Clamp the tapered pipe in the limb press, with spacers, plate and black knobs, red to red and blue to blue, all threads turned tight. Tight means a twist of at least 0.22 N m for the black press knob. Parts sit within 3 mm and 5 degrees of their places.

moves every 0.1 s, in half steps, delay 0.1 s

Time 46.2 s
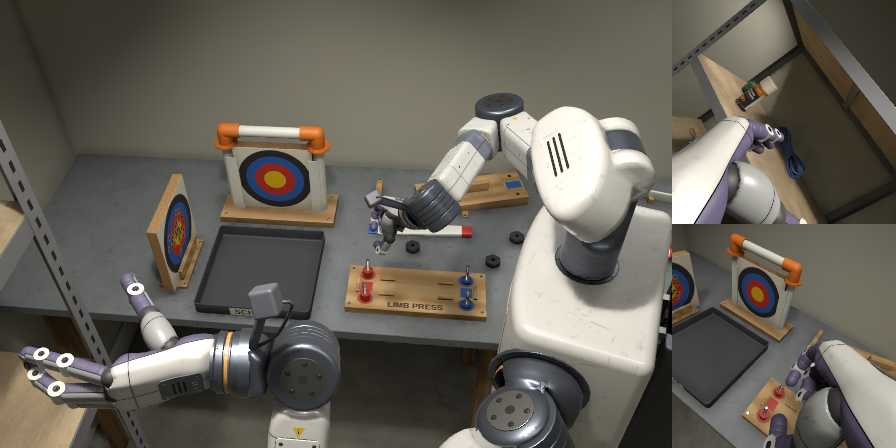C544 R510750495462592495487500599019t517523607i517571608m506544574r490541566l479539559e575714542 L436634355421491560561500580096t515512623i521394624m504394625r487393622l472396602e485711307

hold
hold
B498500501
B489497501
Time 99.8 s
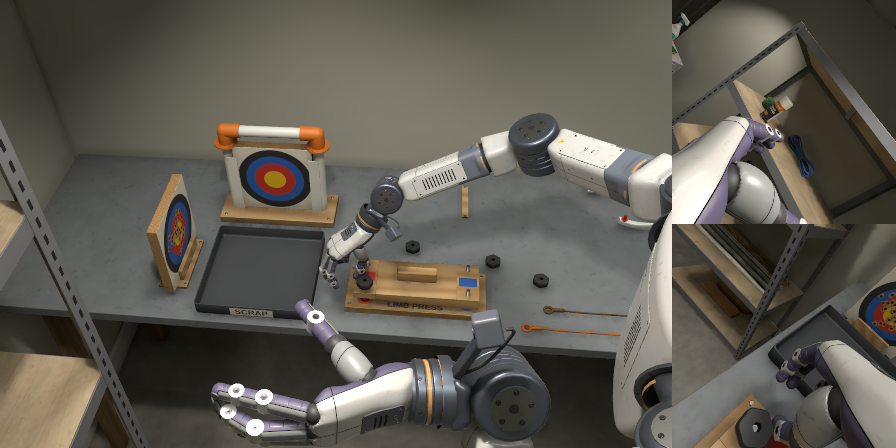C544 R498797513504599487403500476037t507527622i523578625m506579625r490540566l478539560e594716525 L482634347419491558559500581096t515512623i521394624m504394625r487393622l472396602e532711298

R521502478t506487501
R511500470t509491501
R499500468t512496501
R487500472t512501501
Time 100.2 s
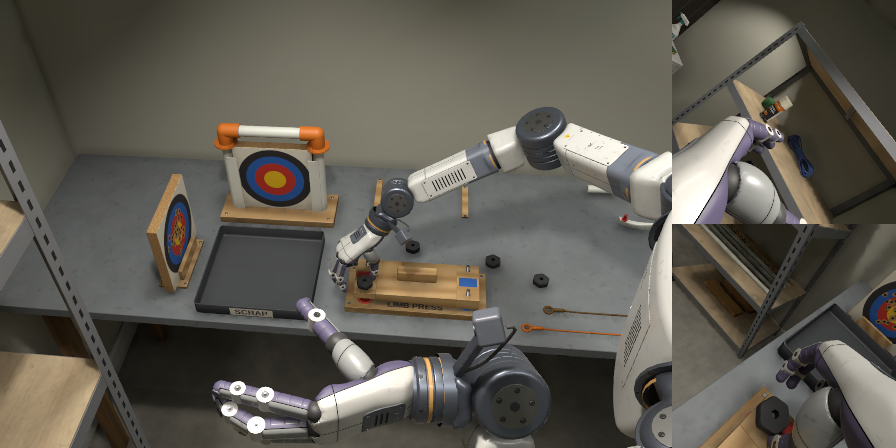C544 R502798510504599487403501476055t507509624i523578625m506579625r490540566l478539560e597715527 L482634347419491558559500581096t515512623i521394624m504394625r487393622l472396602e532711298

R478500479t510506501
R472498490t507510500e475500486
R470498503t503513500e479502485
R474498512t498515500e482508487
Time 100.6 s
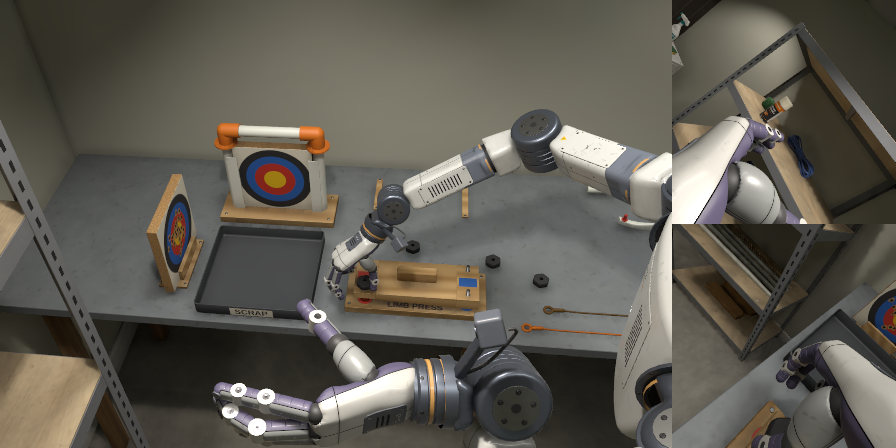C544 R499798505504599487403501476060t521503624i523578625m506579625r490540566l478539560e593715525 L482634346419491558558500581096t515512623i521394624m504394625r487393622l472396602e532711298

R478498524t493515500e488510488
R489500530t494510500e497510494
R500502536t491505500e506506501
R513502532t489499500
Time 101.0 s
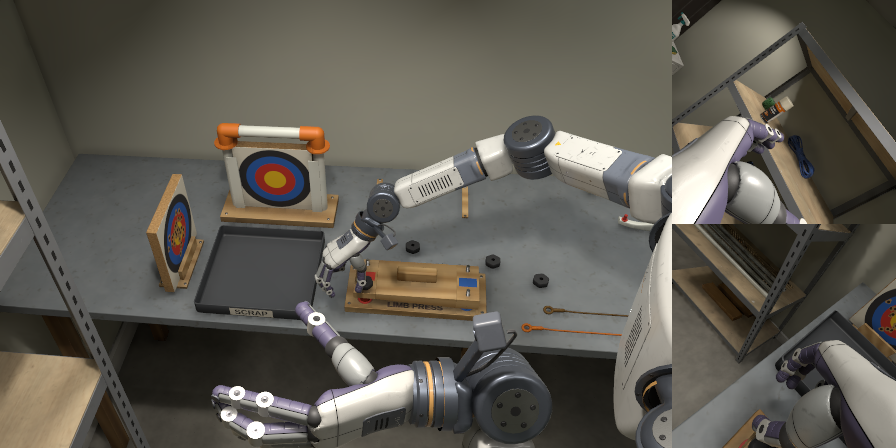C544 R495798508504599487403501476042t526522624i523578625m506579625r490540566l478539560e590717523 L482634346419491558558499581096t515512623i521394624m504394625r487393622l472396602e532711298

R525502526t487493501
R531504515t486488501
R535506504t489481502
R533506493t495476502
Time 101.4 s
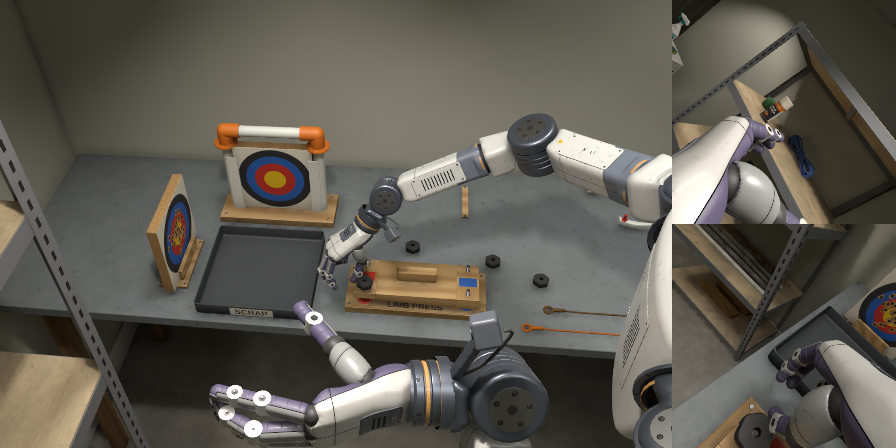C544 R497797512503599487403500476030t513534621i523578625m506579625r490540566l478539560e593716525 L481635346419491558558500581096t515512623i521394624m504394625r487393622l472396602e532711298

R527508479t501478502
R512504472t505485501
R497500470t508493501
R486498476t509499501
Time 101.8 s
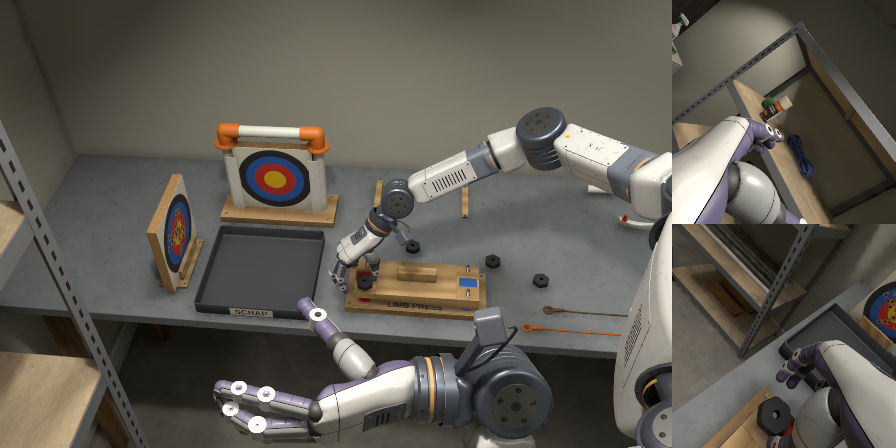C544 R502798509504599487403501476056t506507623i523578625m506579625r490540566l478539560e597715527 L482634347419491558559500581096t515512623i521394624m504394625r487393622l472396602e532711298

R481500483t509504501
R474500492t507509501
R470500501t504514501
R471498511t499517500
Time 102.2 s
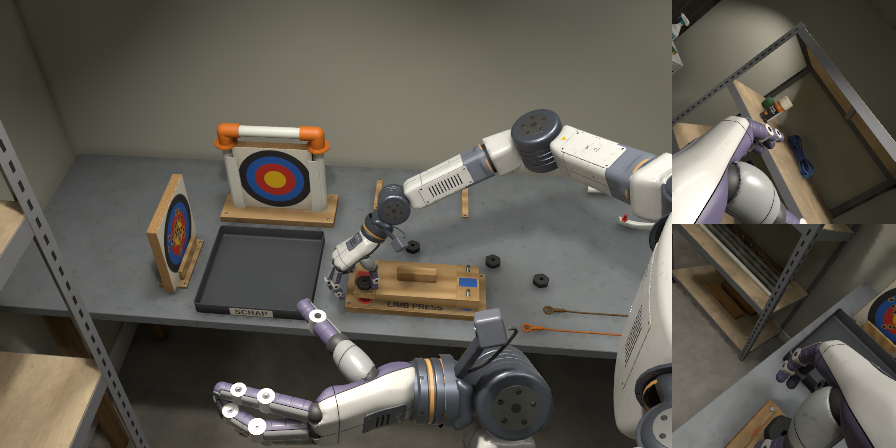C544 R500798506504599487403501476064t518500624i523578625m506579625r490540566l478539560e594715525 L482634347419491558558500581096t515512623i521394624m504394625r487393622l472396602e532711298

R476498524t496520500
R485500535t490519499
R500504540t487513499e504502501
R514506536t486503500e509498507
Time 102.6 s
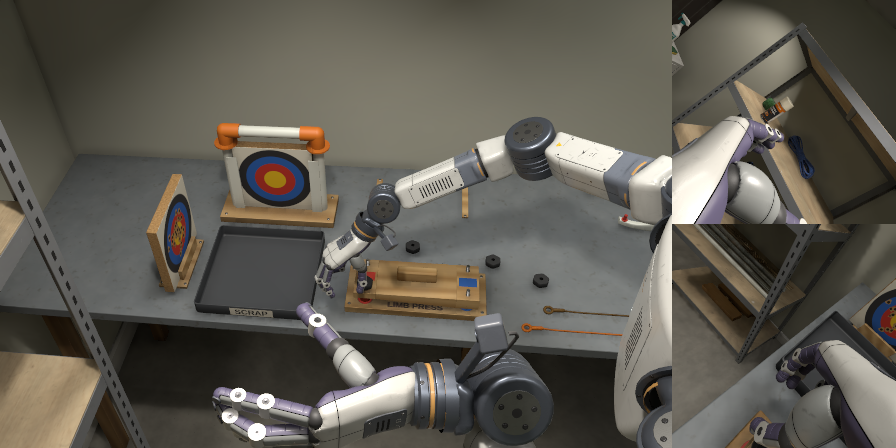C544 R495797507504599487403501477043t527521624i523578625m506579625r490540566l478539560e590717523 L482634345419491558558499581096t515512623i521394624m504394625r487393622l472396602e532711298

R525506528t487495501
R531506515t489489502
R533506503t493484502
R531506489t499481503
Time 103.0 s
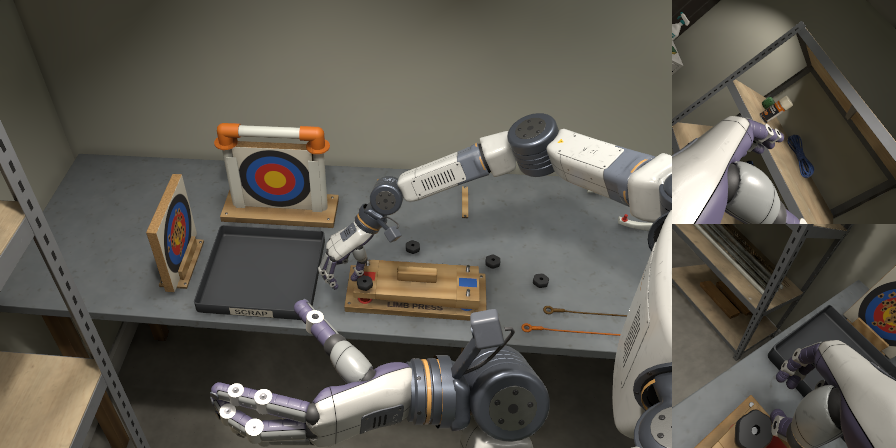C544 R497797512503599487403500477031t510532621i523578625m506579625r490540566l478539560e593716525 L482634347419491558559500581096t515512623i521394624m504394625r487393622l472396602e532711298

R525506480t502481502
R514504471t506485502
R501500469t510492501
R487500472t513498501
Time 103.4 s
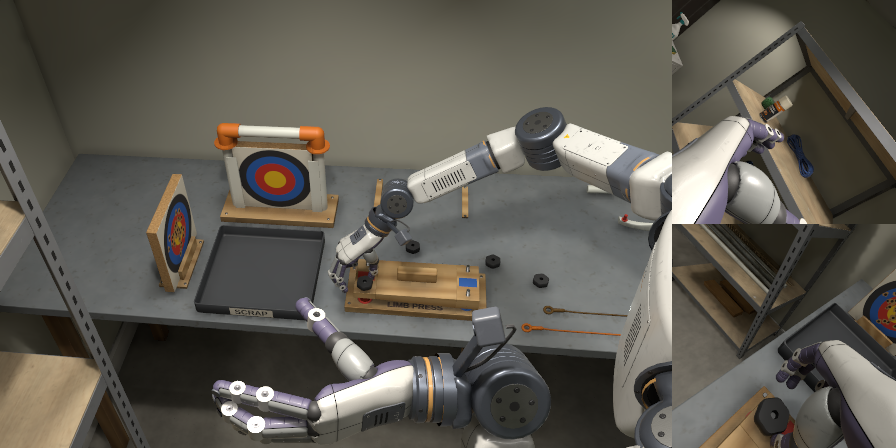C544 R502798510504599487403501476054t503510623i523578625m506579625r490540566l478539560e597715527 L482634347419491558559500581096t515512623i521394624m504394625r487393622l472396602e532711298

R482500475498498500500t514504501
R491500467498484500500t512510501
R506500465500470500500t507514501
R531500491500464500500t501510500
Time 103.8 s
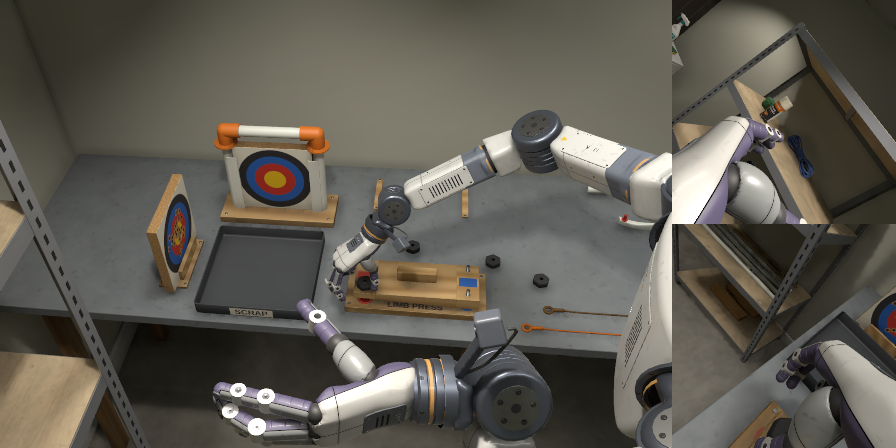C544 R500798503504599487404500471057t518506624i523578625m506579625r490540566l478539560e594716526 L482634346419491558558500581096t515512623i521394624m504394625r487393622l472396602e532711298

R544500523500462500500t497505500
R530500550500462500500t495502500e506514499
R507500554500464500500
R493500532498478500500
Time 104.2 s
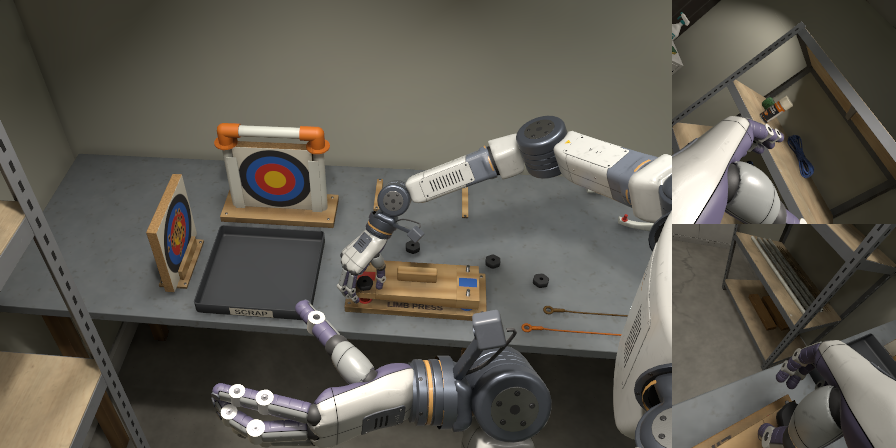C544 R507798507508599489416501446048t517515625i523578625m506579625r490540566l478539560e597719526 L482634346419491558558500581096t515512623i521394624m504394625r487393622l472396602e532711298

hold
hold
R502498500
hold
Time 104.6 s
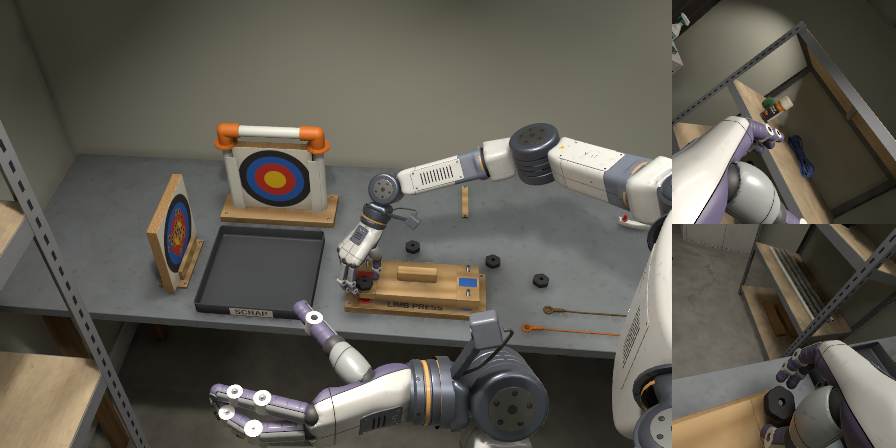C544 R506798511509599489422500438048t515515625i523578625m506579625r490540566l478539560e594721524 L481635346419491558558500581096t515512623i521394624m504394625r487393622l472396602e532711298

hold
R498500500500504500500t500505500i500495500m500496501
R498500500500512500500
R498500502502518500500t500505500i500495500m500495500
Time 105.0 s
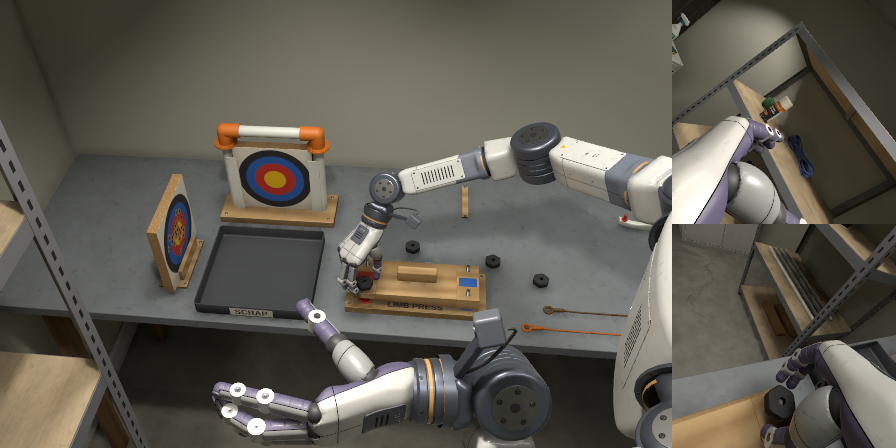C544 R506798511509599489421500439047t515516625i523577625m506578625r490540566l478539560e594721524 L482634347419491558558500581096t515512623i521394624m504394625r487393622l472396602e532711298

R500498502502522500500t500505500i500495500m500494500
R500498502500528500500t500505500i500495500m500494500
R500500502500534500500t500505500i500495500m500495500
R500500502500542502500t500501500i501500500m500494500e519470519
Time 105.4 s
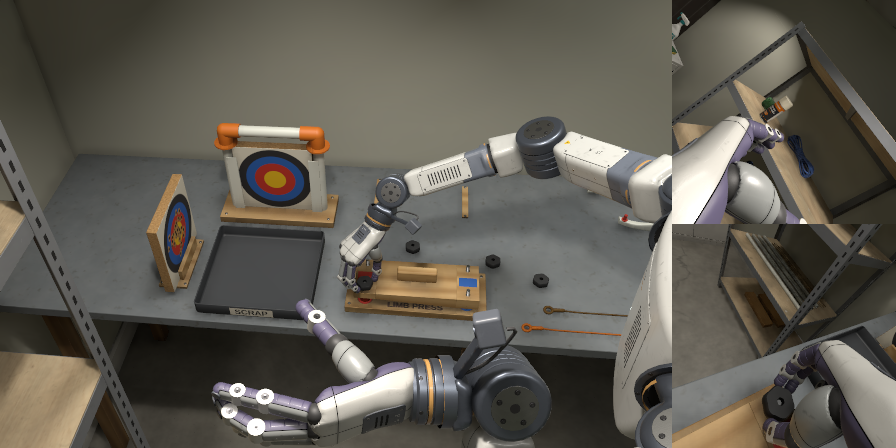C544 R506798511507599488412501453034t515522625i523571625m506571626r490540566l478539560e598719527 L482634347419491558559500581096t515512623i521394624m504394625r487393622l472396602e532711298

R500500500500548502500t501508498i500496499m500496498
R502500500500546500500t503522493i499490497m499491496r500501498l501501498
R502500500500540500500t505535487i498483495m499486494r500500497
R500500500500536500500m499486494l501501497
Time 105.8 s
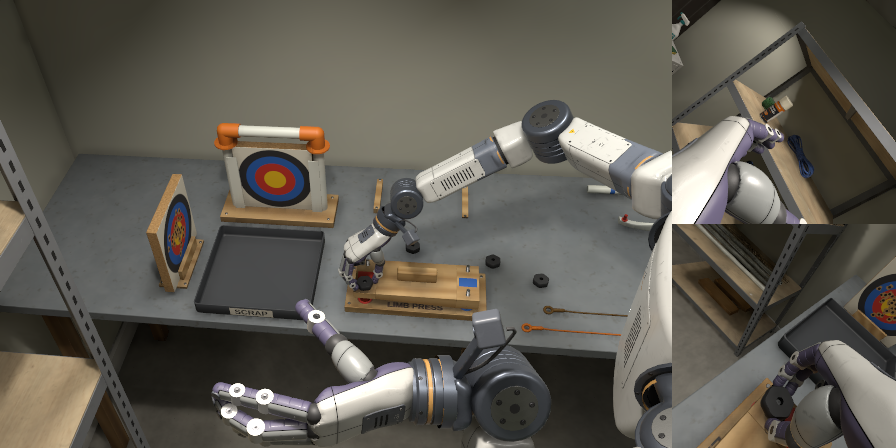C544 R506798511502599487401500484030t513524624i524569625m506568625r490540566l478539559e600711530 L482634347419491558558500581096t515512623i521394624m504394625r487393622l472396602e532711298

R500500498498536500500t505524492i498487496m500489496r500500497e494478501
R500500498498538500500t506526491i497486496r500500497l501500498e511508504
R500500498500540500500t508530489i497484495m500486494l500500498
R500500500500544500500t509534487i497482495m499484494r500500497l500500498
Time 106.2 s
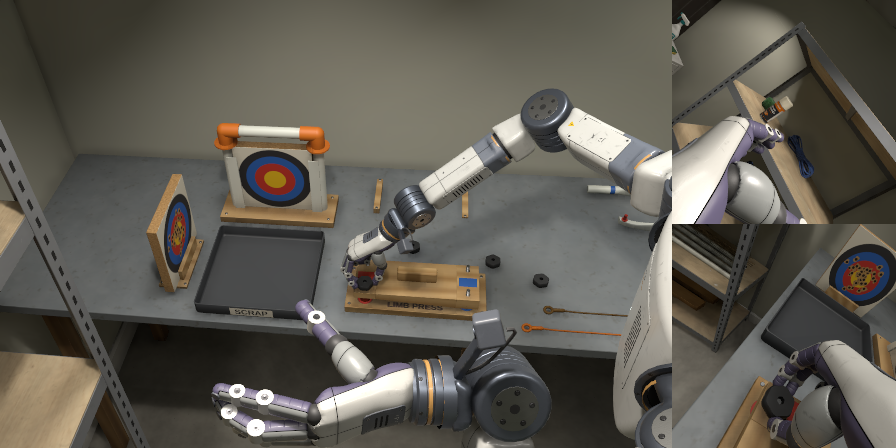C544 R506798511498599486401500511028t512525624i524569625m506568625r490540562l479540556e600707531 L482634346419491558558500581096t515512623i521394624m504394625r487393622l472396602e532711298

R500498500500552500500l500500498
R498498500500560500500r500501497l500501498
R498498500500562500500r500501497l500501498
R500498500500562500500t510535486l500501498
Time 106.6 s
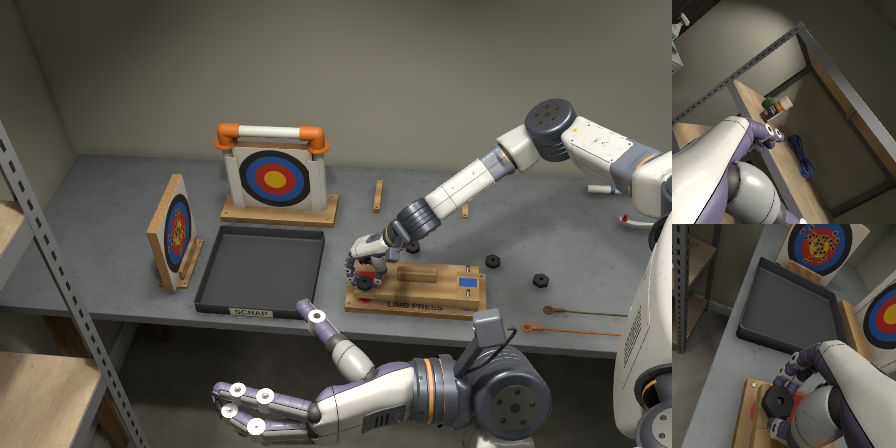C544 R507798511494599488411500545028t512525624i524568625m506567625r490540559l479540554e602713531 L482634347419491558558500581096t515512623i521394624m504394625r487393622l472396602e532711298

R498500502500560500500
R500500502500562500500t512535486r500501499l500501499e466516477
R500498502500560500500
R500500502500550498500t515535486i497483494m500484493
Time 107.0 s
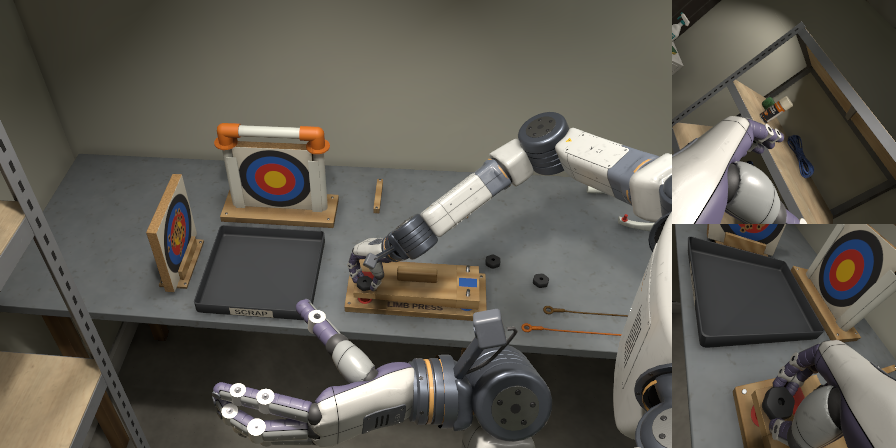C544 R507798511488599491439500579027t509526624i524567625m506568625r490541557l478541552e598718527 L482634346419491558558500581096t515512623i521394624m504394625r487393622l472396602e532711298

R500500502500534498500r500502499
R500500502500526498500t518535486
R500500502500524500500
R498500502502522500500
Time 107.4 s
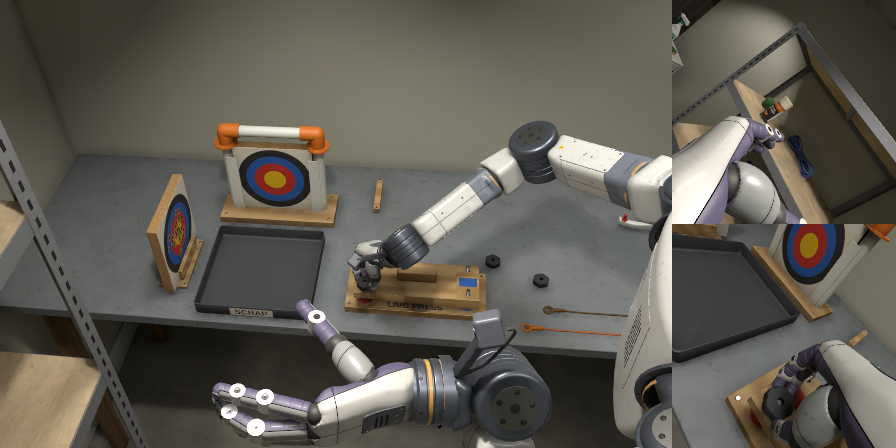C544 R507798511487599495462500592026t508526623i524567625m507568625r490543556l478542551e593720523 L482634346419491558558500581096t515512623i521394624m504394625r487393622l472396602e532711298

R498500502500524498500t520535485
R500500500498494500500
hold
R498500500500496500500
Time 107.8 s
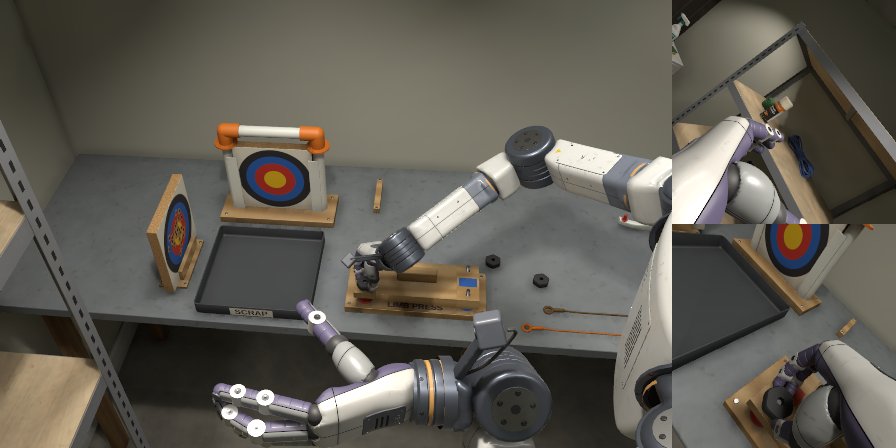C544 R507798511486599496467500595026t509526623i524568625m507567625r490543556l478542551e593721523 L482634346419491558558500581096t515512623i521394624m504394625r487393622l472396602e532711298

Rt519535485i496481493
hold
Rt512520494i498489497m499491497
R496498501t501502500i501499500m500499500
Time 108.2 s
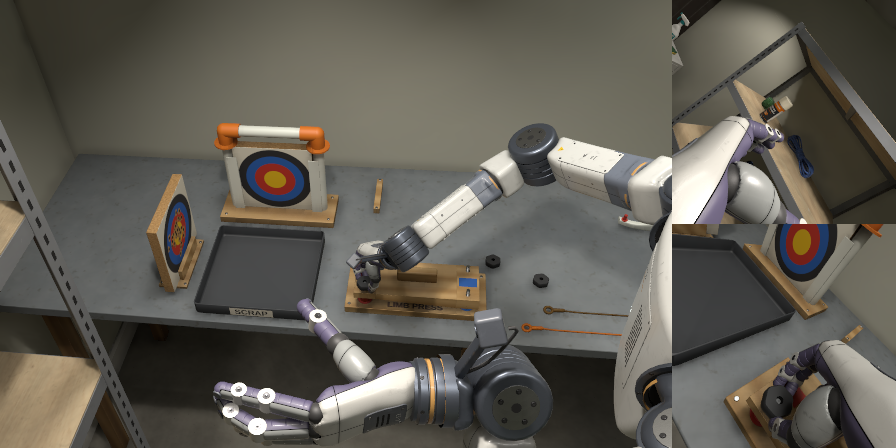C544 R507798511486599496464499593027t511526624i523569625m507567625r490543556l478542551e593721523 L482634346419491558558500581096t515512623i521394624m504394625r487393622l472396602e532711298

Rt500498500i501502500m500502500
Rt501497500i500504500m501504500
R502490500498502502500t503491500i500510500m500509500r500499502l500499501
R513472504497502505500t505485500i500512500m500516500r500498504l501498503
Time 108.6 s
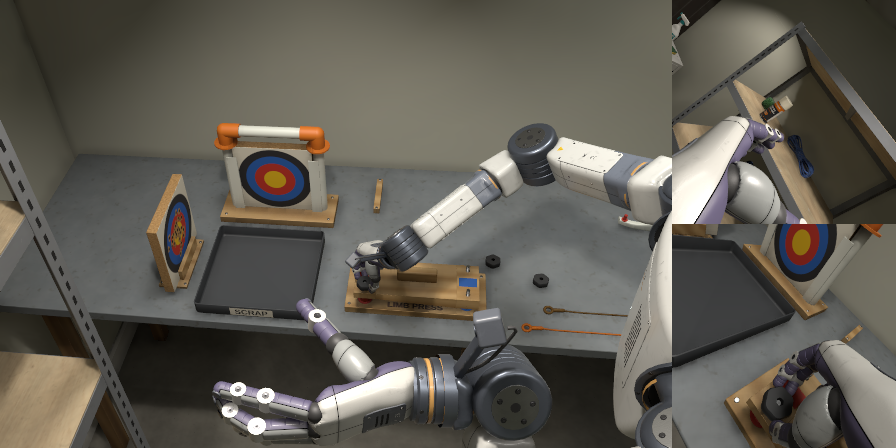C544 R507798511486599495465499594032t509523624i524570625m506570625r490543556l478542551e593721523 L482634347419491558558500581096t515512623i521394624m504394625r487393622l472396602e532711298

R536464512496502511500t505488500i500508500m500512500r500496505l501498506e548478535
R567466524491500522500t503495500i499504500m500505500r500498506l500499504e585476551
R588474532488498528500m500499500r500500504l500500502
R597484533487498532500t500502500r500501503l500500502
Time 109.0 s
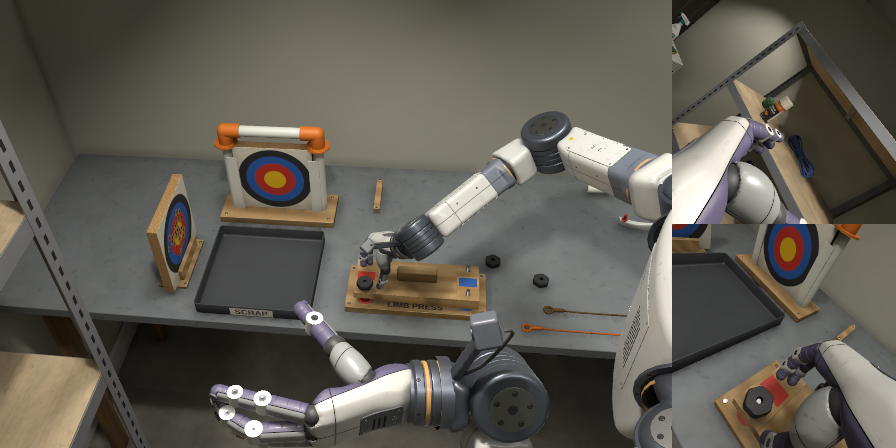C544 R514791513476597492466499594057t514510624i524581625m507584625r490540561l478540556e604717530 L481635346419491558559500581096t515512623i521394624m504394625r487393622l472396602e532711298

R598494533487498534500r500500502
R601500534487498532500r500500502
R600502532488498526500r500500502l500500501
R602502532491498520500
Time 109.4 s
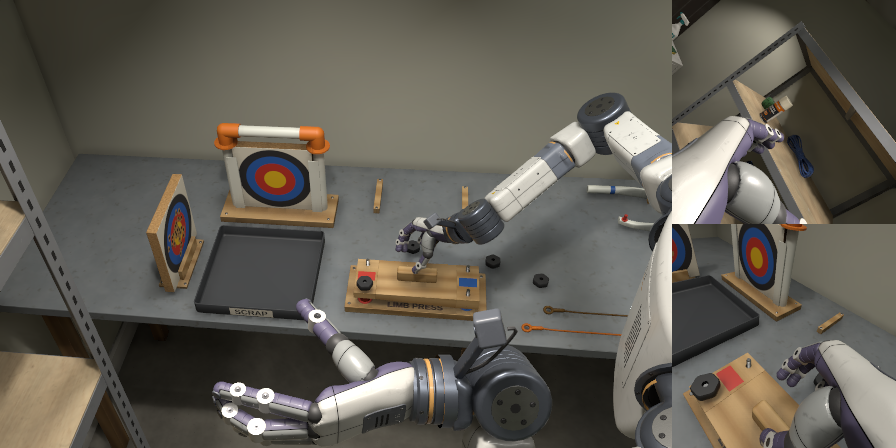C544 R534789521454587483464500593055t515512624i524581625m507582625r490540565l478540558e634714538 L482634347419491558559500581096t515512623i521394624m504394625r487393622l472396602e532711298

R603504534496498513500l501500501
R597506533498498502500
R594508531501498494500
R590510530504498487500l500499501
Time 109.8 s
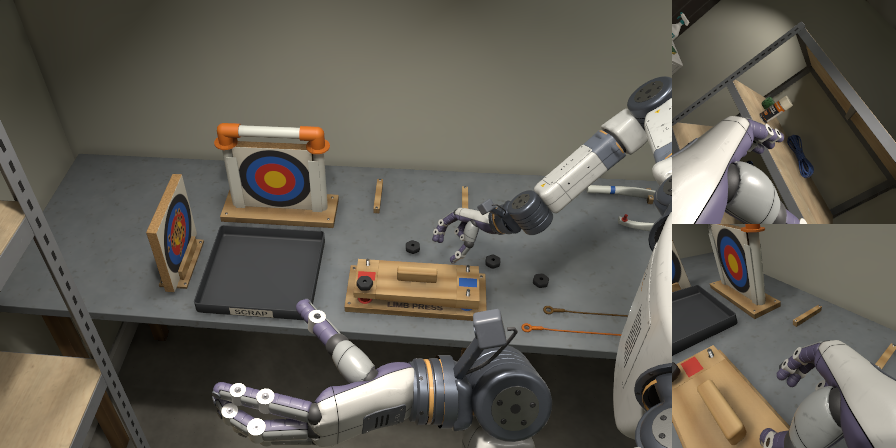C544 R556789528446581479463500593055t515512624i524581625m507582625r490540566l479540559e656705538 L482634347419491558559500581096t515512623i521394624m504394625r487393622l472396602e532711298

R586516529507498481500
R577522528510498476500
R567532524510498474500
R556546519510500474500
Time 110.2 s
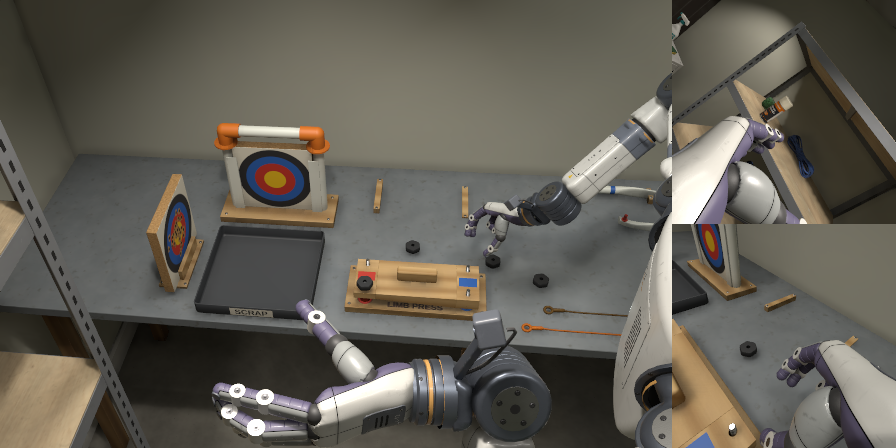C544 R575793534457589482461500592055t515512624i524581625m507582625r490540566l479539560e666698536 L482634346419491558558500581096t515512623i521394624m504394625r487393622l472396602e532711298

R540550512509500478500
R521546507506500485500
R509532503505500491500
R502516500
